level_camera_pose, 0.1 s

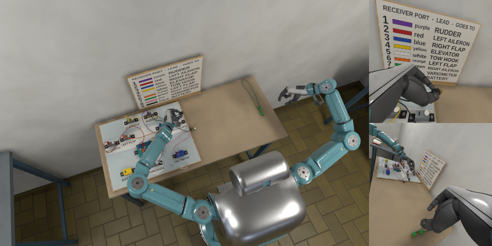R 525 1114 658, -28 95 -14, -85 -18 50, 15, tips 15 26 124, 15 68 126, 7 44 74. L -52 1202 632, 64 62 46, 55 4 -83, 3, tips 16 -34 124, 15 -61 125, 6 -44 65. Base. Camera 1356, -2 90 43, 100 2 0
R631779415472595486415482550015t500500500i500500500m500500500 L487801408564562546555504417003t500500500i500500500m500500500 B500500500

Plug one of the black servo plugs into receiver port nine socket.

Rt500499501 L486812408563558551563501422000t500494498i501507498
